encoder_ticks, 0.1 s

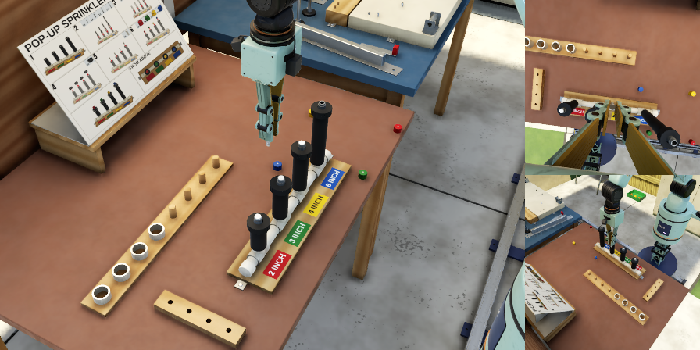R joints 8 32 111 1 37 -9, 731 -99 250, 2 1 -100, 0 -100 -1, 13. Torso joints 165. Camera 251 834 1109, 34 -64 -69, -88 -47 0
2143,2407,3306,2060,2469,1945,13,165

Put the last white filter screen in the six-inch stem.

2179,2383,3304,2046,2501,1919,11,165
